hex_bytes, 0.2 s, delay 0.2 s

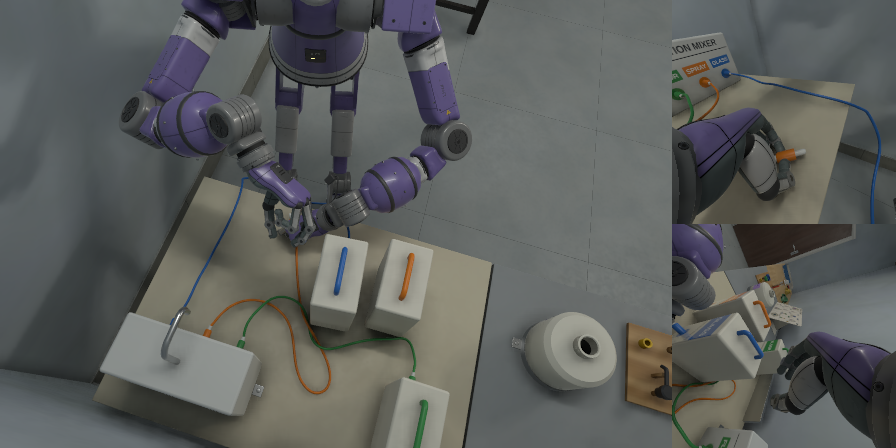R -53 742 309, -10 76 -64, 94 -13 -30, 31, tips 15 24 125, 24 70 125, 6 70 125, -10 41 66. L -54 1060 467, -20 91 35, 86 0 51, 2, tips 18 -33 106, 18 -58 107, 6 -44 68, -10 -41 60. Base. Camera 1840, 5 91 41, 100 -5 0

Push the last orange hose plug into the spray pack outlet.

800800800800800800ADF80080080080080080080080080080080080090884879782A87A7C1FFF800800800800800800800800800800800800800800800
